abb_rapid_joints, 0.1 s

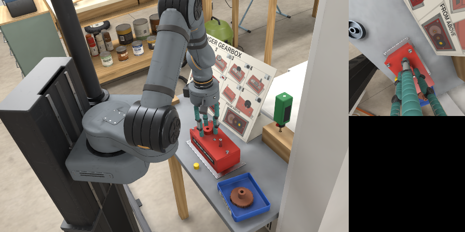R joints 25 -103 44 113 -11 27 -61, 282 265 951, 3 -2 -100, 69 73 0, 44. Torso joints 888. Base. Camera 392 -555 1722, -21 74 -64, 98 17 -11
MoveAbsJ [25.3,-103.4,44.0,113.5,-11.5,27.3,-61.4], vmax, fine, tool0;
g_MoveTo 43.6;
Set_torso [888.0];
Set_base [0.0,0.0,0.0];

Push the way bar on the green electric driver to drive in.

MoveAbsJ [25.1,-103.2,42.7,113.8,-11.7,28.4,-61.7], vmax, fine, tool0;
Set_base [-0.1,0.1,0.0];
